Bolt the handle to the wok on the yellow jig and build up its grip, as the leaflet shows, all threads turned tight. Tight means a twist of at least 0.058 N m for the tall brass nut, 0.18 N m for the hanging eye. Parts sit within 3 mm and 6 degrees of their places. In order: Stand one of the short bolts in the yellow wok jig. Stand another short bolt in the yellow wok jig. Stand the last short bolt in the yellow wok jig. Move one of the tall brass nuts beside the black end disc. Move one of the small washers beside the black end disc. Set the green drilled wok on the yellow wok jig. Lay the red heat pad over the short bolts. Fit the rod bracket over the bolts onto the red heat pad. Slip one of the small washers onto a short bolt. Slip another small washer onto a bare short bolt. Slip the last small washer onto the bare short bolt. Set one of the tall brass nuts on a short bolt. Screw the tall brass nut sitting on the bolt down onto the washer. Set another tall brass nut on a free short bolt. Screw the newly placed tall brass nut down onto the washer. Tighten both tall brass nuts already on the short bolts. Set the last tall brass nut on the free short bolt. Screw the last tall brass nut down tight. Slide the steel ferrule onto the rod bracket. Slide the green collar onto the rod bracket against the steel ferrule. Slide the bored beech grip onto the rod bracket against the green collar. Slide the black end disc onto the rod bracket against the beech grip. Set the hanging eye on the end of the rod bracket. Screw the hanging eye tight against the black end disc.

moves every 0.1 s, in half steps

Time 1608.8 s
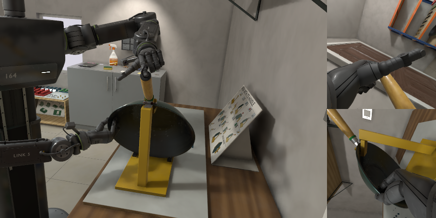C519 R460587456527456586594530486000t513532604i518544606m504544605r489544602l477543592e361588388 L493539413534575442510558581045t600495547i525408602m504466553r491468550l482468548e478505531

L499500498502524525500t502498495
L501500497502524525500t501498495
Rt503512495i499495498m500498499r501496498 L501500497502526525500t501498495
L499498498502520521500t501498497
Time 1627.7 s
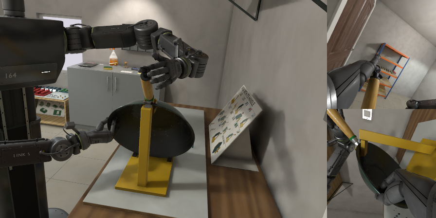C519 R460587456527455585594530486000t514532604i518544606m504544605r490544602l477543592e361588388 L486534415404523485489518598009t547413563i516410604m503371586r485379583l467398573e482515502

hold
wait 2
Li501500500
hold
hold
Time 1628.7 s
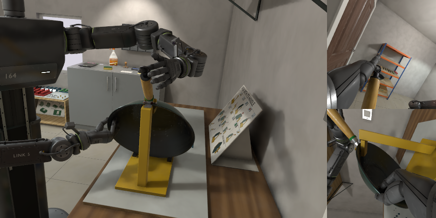C519 R460587456527455585594530486000t513532604i518544606m504544605r490544602l477543592e361588388 L485534415405526481486519597009t547413563i516411604m503371586r485379583l467398573e482514505

Rr500499500l500498499 L488500501498474472500
L488500501497472473500
L490500499498474472500
L490500499498474475500
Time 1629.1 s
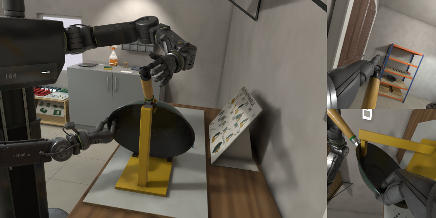C519 R460587456527455585594530486000t513532604i518544606m504544605r490544602l477543592e361588388 L484535414415540467474523594009t547413563i516410604m503371586r485379583l467398573e482510515

L493500500499482481500
hold
hold
L497498499499500498500
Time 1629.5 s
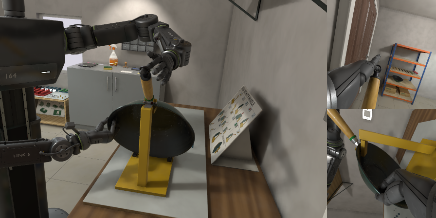C519 R460587456527455585594530486000t513532604i518544606m504544605r490544602l477543592e361588388 L484536414421547460469526591009t547413563i516410604m503371586r485379583l467398573e481508519

hold
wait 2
R497498502500500500500 L496498501
R498498504 L494500502500502500500
R498500504500502500500 L493500500
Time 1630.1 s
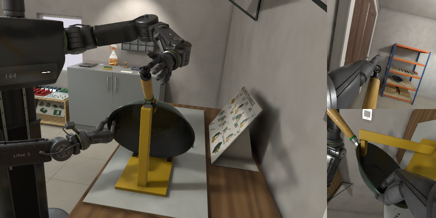C519 R460587456527456585594530485000t513532604i518544606m504544605r490544602l477543591e361588389 L484536414421547460470527592009t546413563i516410604m503371586r485379583l467398573e481508519

R499500506 L493498500500504500500
R499500506500502500500 L494498502
R499500506500502500500 L494498502
R499500506502502499500 L492498503500504500500
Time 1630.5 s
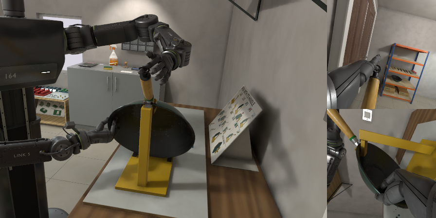C519 R460587457529456585594530484000t513532604i518544606m504544605r490544602l477542591e361589390 L483536414420547461471527592009t546413563i516410604m503371586r485379583l467398573e481508518

R499500506502502499500
Rm499500500r500498499
R499498506
R499498506500500500500
hold
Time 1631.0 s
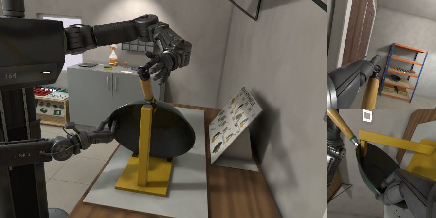C519 R460587457529455584594529483000t513532604i518543606m503544605r490544602l477542591e360590391 L483536414420547463472526592010t546413563i516410604m503371586r485379583l467398573e481508518

R498498504
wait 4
L498500504
hold
hold
L497498502
hold
hold
R499498506500500500500 L495498503
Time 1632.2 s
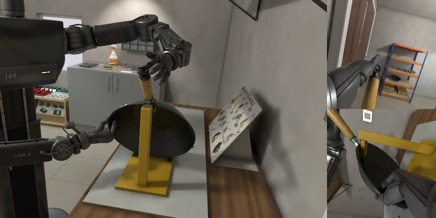C519 R460587457529455585594529483000t513532604i518543606m503544605r490544602l477542591e360590391 L483536414420547463472526592010t546413563i516410604m503371586r485379583l467398573e481508518

R499498506500502500500 L495498503499502498500
L495498503
R500498507
L497498502500502500500
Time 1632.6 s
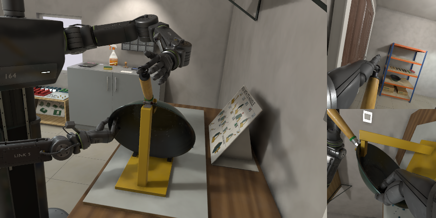C519 R460587457530456584594529482000t513532604i518543606m503544605r490544601l477542591e360591392 L483536415420547463473527593010t546413563i516409604m503371586r485379583l467398573e481508518

hold
R499498506t499513495m501500500r500499500l499499500 L497498502
hold
hold
L497500502499490491500
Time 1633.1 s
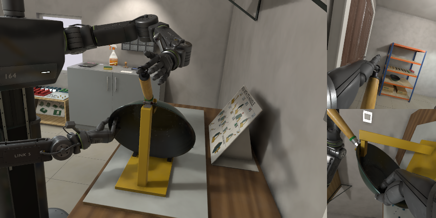C519 R460587457530456584594529482000t513532604i518543606m503544605r490544602l477542592e360591392 L483536415420547464474527593010t546413563i516409604m503371586r485379583l467398573e481508518

L497500502499482481500
Rm500497498 L494502502498472472500
L494502502495468467500
Rm500498499 L493502500494466466500
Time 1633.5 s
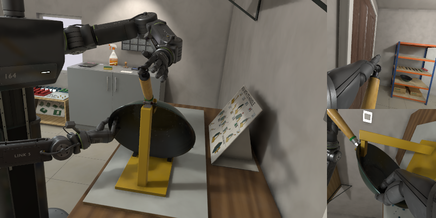C519 R460587457530456584594529482000t513532604i518543606m503543604r490544602l477542592e360591392 L482537414435558451464533587010t546413563i516410604m503371586r485379583l467398573e480506524

L494500502494468466500
L497496507497472471500
L499492513497478478500
L503486519497484485500
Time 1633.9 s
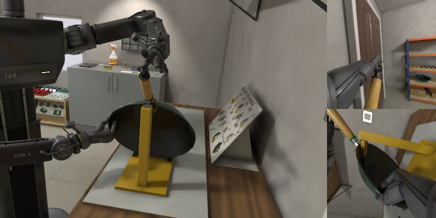C519 R460587457530456584594529482000t513532604i518543606m503543604r490544602l477542592e360591392 L483536414453566441457541580010t546413563i516410604m503371586r485379583l467398573e478504530

L507480524499492491500
L512474533499496496500
L516468542
L517466544
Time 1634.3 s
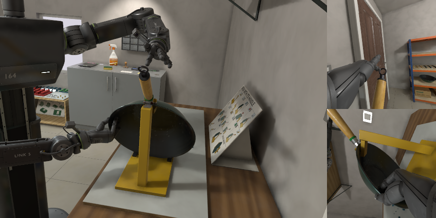C519 R460587457530456584594529482000t513532604i518543606m503543604r490544602l477542592e360591392 L486532420457567439456543578010t546413563i516410604m503371586r485379583l467398573e476501535

L515470541
L509478528
hold
hold
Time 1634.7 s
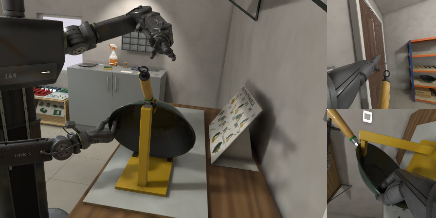C519 R460587457530456584594529482000t513532604i518543606m503543604r490544602l477542592e360591392 L487529424457567439456543578010t546413563i516410604m503371586r485379583l467398573e474499539

hold
hold
R498498501500500500500
hold
hold
hold
R498498501500500500500
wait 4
Rt500507498i500498499m500499500l500499500
Rt500501500i500501500m500499500r500499500l500501500
Rt500499500m500501500r500501500
Rt500499500i500502501m500502500r500502500
Rt500499500i500503501m500503500r500504500l500503500
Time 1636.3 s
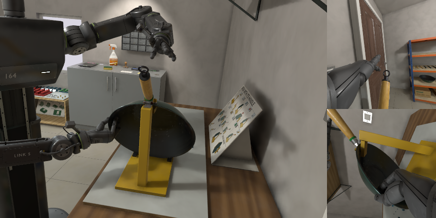C519 R461587457531456584594530481002t513529605i518543606m503544605r490544602l477543592e360591392 L488529424457567439456543579010t546413563i516410604m503371586r485379583l467398573e474499539

Rt500498499i500505501m500504500r500504500l500504500
Rt500492499i500514500m500509500r500509500l499513500
Rt500487500i500519499m500514501r500511500l499515500
Rt500490500i500512498l500512500
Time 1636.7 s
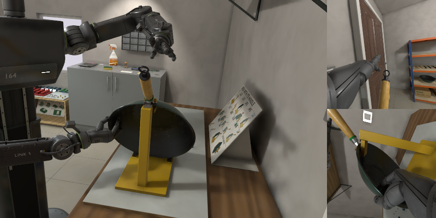C519 R461587457531456584594530481019t513523604i518554607m503553605r490553602l476554592e360591392 L488529424457567439456543579010t546413563i516410604m503371586r485379583l467398573e474499539

Rt500495501i500507499r500508500l500508500
Rm500503500l501505500
hold
Rt500501500
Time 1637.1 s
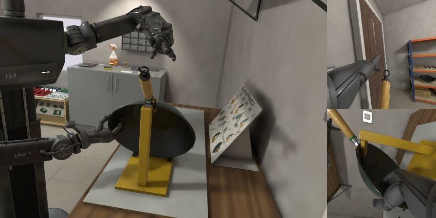C519 R461587457531456584594530481030t513518605i518560606m503561605r490561602l477563592e360591392 L488529424457567439456543579010t546413563i516410604m503371586r485379583l467398573e474499539

hold
Ri500499500
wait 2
Rt500506500i500494500m500495500r500496500l500495500
hold
Rt500506500i500494500m500495500r500496500l500495500
Rt500505500i500494500m500495500r500496500l500495500
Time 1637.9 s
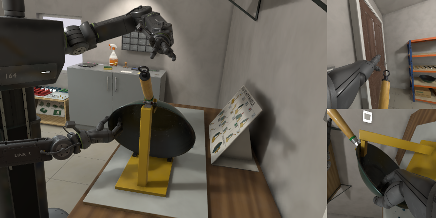C519 R461587457531456584594530481018t513524605i518554606m503555605r490557602l477558592e360591392 L488529424457567439456543579010t546413563i516410604m503371586r485379583l467398573e474499539

Rt500505500i500494500m500495500r500496500l500495500
Rt500505500i500494500m500495500r500496500l500495500
Rt500505500i500493500m500494500r500496500l500495500
Rt500505500i500493500m500494500r500496500l500495500
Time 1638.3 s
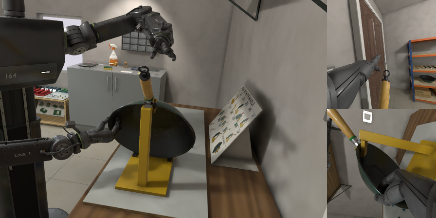C519 R461587457531456584594530481006t513530605i518547606m503549606r490552602l477552592e360591392 L488529424457567439456543579010t546413563i516410604m503371586r485379583l467398573e474499539

Rt500505500i500494500m500494500r500496500l500495500
Rt500501499i500496499m500494499r500496500l500495500
Rt500505498i500496498m500499499r500492500l500491500
Rt500510497i499494498m500500499r500490500
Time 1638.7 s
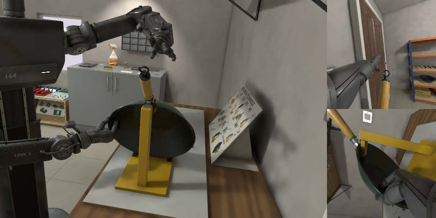C519 R461587457531456584594530481001t513530605i518544606m503544605r490547602l477546592e360591392 L488529424457567439456543579010t546413563i516410604m503371586r485379583l467398573e474499539

Rt501514495i499492497m500500499
Rm500499499r500498499l501498499
Rr500496498
hold
Rr501497499l500499500
R498500504502500499500r501496498
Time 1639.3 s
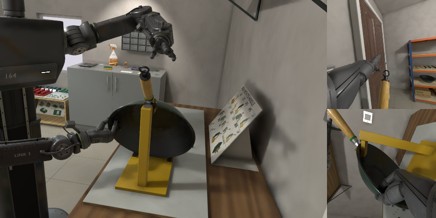C519 R461587457531456584594529481000t513531604i518543606m503544604r489543603l477542592e360591392 L488529424457567439456543579010t546413563i516410604m503371586r485379583l467398573e474499539

R498500508
R500500507502502499500
R500500507
R500500507502502499500
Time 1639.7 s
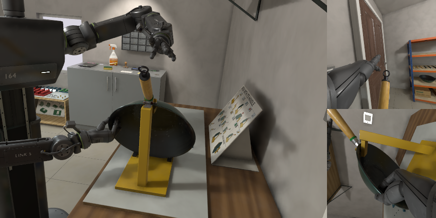C519 R461587458532456584594529480000t513531604i518543606m503543604r489543602l477542592e359592393 L488529424457567439456543579010t546413563i516410604m503371586r485379583l467398573e474499539

R500500507502502499500
R500500507
R500500507500502500500
R500500507
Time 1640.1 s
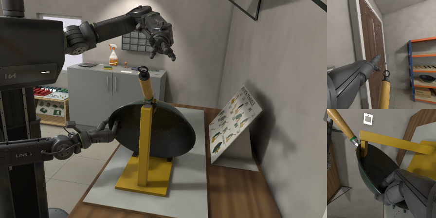C519 R461587458533455583593528479000t513531605i518543606m503543604r489543602l477542592e359593395 L487529424457567439456543579010t546413563i516410604m503371586r485379583l467398573e474499539

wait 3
Rt499513496i499494498l498499500
hold
hold
R498498501500500500500
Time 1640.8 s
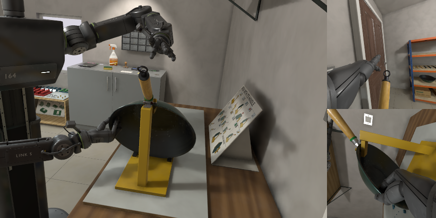C519 R461587458533455583593528478000t513531605i517543606m503543604r489543602l476542592e359593395 L487529424457567439456543579010t546413563i516410604m503371586r485379583l467398573e474499539

hold
hold
hold
R498498501500500500500
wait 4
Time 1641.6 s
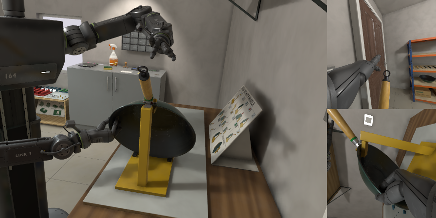C519 R461587458534456583593528477000t513531605i517543606m503543604r489543602l476542592e359593395 L487529424457567439456543579010t546413563i516410604m503371586r485379583l467398573e474499539

Rt500506498i500497499r501498499l500499500
Rt500499500i500499500r500499500l501500500
Ri500501500m500501500r500501500l500501500
Rt500499500i500502500m500502500r500502500l500501499
Rt500499500i500504501m500503500r500503500l499504500
Rt500498499i500505500m500504500r500504500
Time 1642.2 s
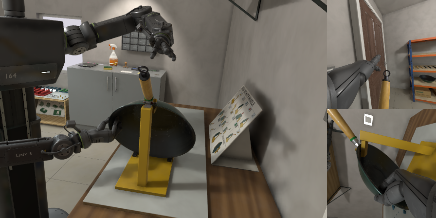C519 R461587458533456583593528478004t513528605i517544606m503546604r489545602l476544592e359593395 L488529424457567439456543579010t546413563i516410604m503371586r485379583l467398573e474499539

Rt500492499i500515499m500509501r500507499l500513500
Rt500488499i500519498m500514501r500511500l500515500
Rt500489500i500517498m500514501r500515500l501517499
Ri500509500r500512500
